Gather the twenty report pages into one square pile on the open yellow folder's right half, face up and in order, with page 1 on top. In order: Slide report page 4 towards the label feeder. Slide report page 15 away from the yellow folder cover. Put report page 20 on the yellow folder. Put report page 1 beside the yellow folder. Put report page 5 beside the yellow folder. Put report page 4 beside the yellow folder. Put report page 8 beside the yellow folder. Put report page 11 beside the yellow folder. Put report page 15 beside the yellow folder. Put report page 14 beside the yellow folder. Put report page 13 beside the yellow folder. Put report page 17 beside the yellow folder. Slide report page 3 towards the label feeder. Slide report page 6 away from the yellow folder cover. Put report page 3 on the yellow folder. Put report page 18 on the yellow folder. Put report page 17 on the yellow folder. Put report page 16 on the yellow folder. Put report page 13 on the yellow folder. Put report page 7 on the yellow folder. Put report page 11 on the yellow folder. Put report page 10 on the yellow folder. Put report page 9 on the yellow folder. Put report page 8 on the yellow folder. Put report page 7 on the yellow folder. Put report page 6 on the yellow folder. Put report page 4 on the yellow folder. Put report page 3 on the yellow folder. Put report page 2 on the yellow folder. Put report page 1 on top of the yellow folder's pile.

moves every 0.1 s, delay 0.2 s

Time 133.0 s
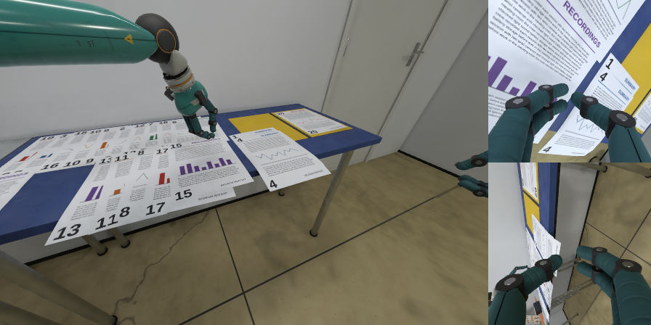C535 R614554317444555562537584459018t500482646i512517647m488517646e638461238 L474552367522591536548458577003t500510645i512490646m488490646e417494286 E500535

R458515496502497503500
R450518495503497503500
R451518495503497503500
R451518494503497503500
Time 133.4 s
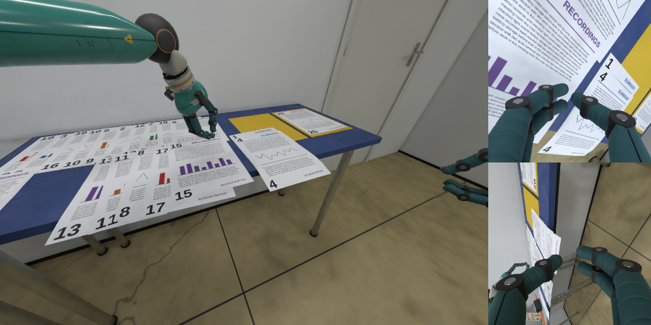C535 R605558316441553562536585461018t500482646i512517647m488517646e637464239 L474552367523591536548458577003t500510645i512490646m488490646e417494286 E500535

R451517494503497503500
R452518494503497503500
R451518495503497503500
R451518495503497503500
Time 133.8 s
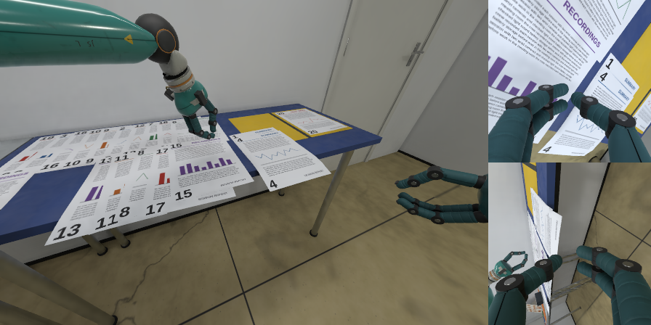C535 R583565314436547561533588467018t500482646i512517647m488517646e636474242 L474552367523591536548458577003t500510645i512490646m488490646e417494286 E500535

R451518495503497503500
R452518494502498503500e487533509
R452517494502498503500
R451517495503497503500
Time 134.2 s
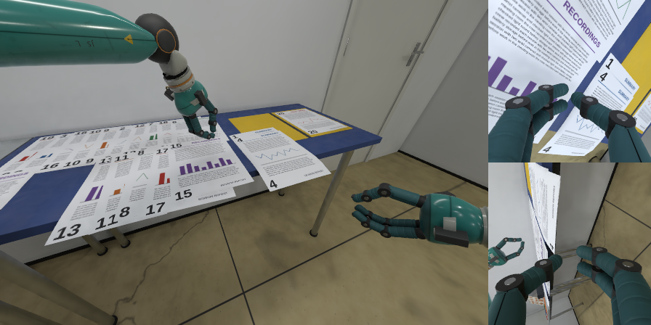C535 R561573311431541560530591473018t500482646i512517647m488517646e632488245 L474552367522591536548458577003t500510645i512490646m488490646e417494286 E500535

R452518495503497503500 L501502500
R452518495503497503500 L506515498
R452518494503497503500 L511530496
R451518494502497503500 L511537497
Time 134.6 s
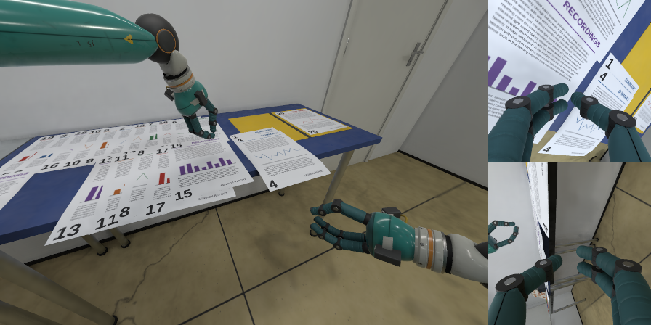C535 R539581309427535558527594478018t500482646i512517647m488517646e624504249 L474552367523591536548458577003t500510645i512490646m488490646e417494286 E500535

R452517496502497503500 L507534498
R452517499502498503500e465528509 L503526499
R455517504502498502500 L501516500
R457515515 L500508500
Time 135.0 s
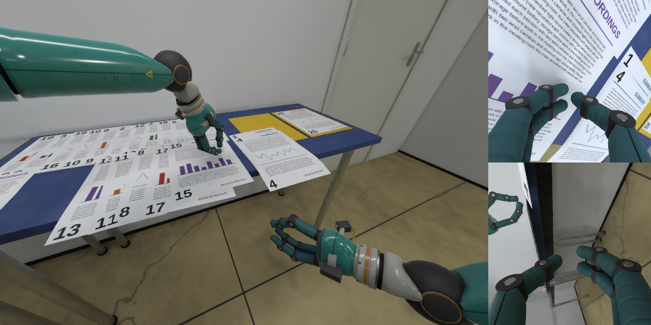C535 R517588306422529556523596483018t500482646i512517647m488517646e611519251 L479567365522591535548458577003t500510645i512490646m488490646e422501285 E500535

R462512526
R468507533500500500500 L500502500
R474504536 L500502500
R478501538 Lm500499501
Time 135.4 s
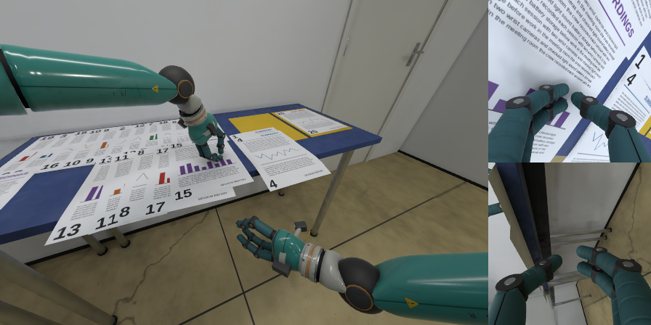C535 R498594313421526555521597485018t500482646i512517647m488517646e594527258 L479571365522591536548458577002t500510645i512491646m488491646e424503284 E500535

R482495535 Li500498501
R489479522
R497463507 Lm500498501
R501455501 Li500497502
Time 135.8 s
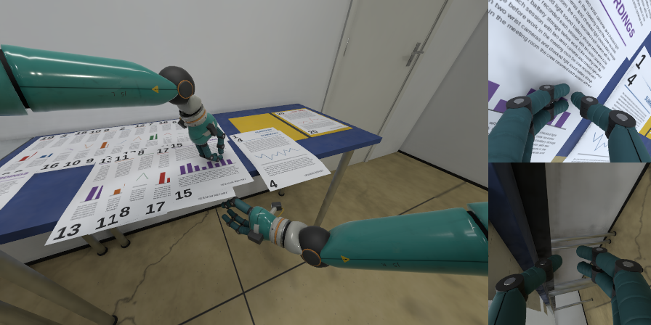C535 R487594328420525555521597485018t500482646i512517647m488517646e578526267 L479571365522591536548458577002t500510645i512492646m488492646e424503284 E500535

R500457500e526495492
R496473498e513499494 Li500497502m500497501
R492487496e502502497
R486498492e495504499 Li500496501m500498501
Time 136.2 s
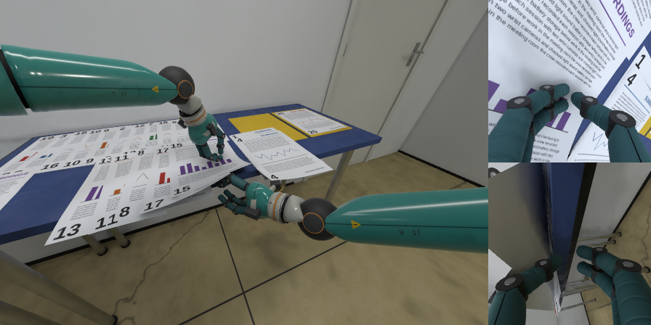C535 R486577330421526555521596485018t500482646i512517647m488517646e589523266 L479571366522591536548458577002t500510645i512492646m488491646e424503284 E500535

R482499490
R483501490
R487501493 Li500495502m500497502
R493501497
